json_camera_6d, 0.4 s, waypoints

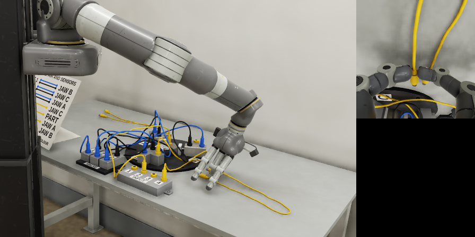R 135 191 1484, -32 86 40, -51 20 -83, 6, tips 0 -18 158, 30 117 163, 0 12 160, -30 114 165. Base. Camera 636, 6 -95 -30
{"arm": {"position": [0.135, 0.191, 1.484], "rotation": [0.794, 0.476, -0.378, -0.515, 0.197, -0.834], "gripper": 0.006, "thumb": [0.000, -0.018, 0.158], "index": [0.030, 0.117, 0.163], "middle": [0.000, 0.012, 0.160], "ring": [-0.030, 0.114, 0.165]}, "base": [0.000, 0.000, 0.000]}

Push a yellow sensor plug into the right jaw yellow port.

{"arm": {"position": [0.138, 0.118, 1.470], "rotation": [0.953, 0.205, -0.223, -0.273, 0.260, -0.926], "gripper": 0.000, "thumb": [0.000, -0.009, 0.153], "index": [0.030, 0.109, 0.168], "middle": [0.000, -0.001, 0.153], "ring": [-0.030, 0.109, 0.168]}, "base": [0.000, 0.000, 0.000]}
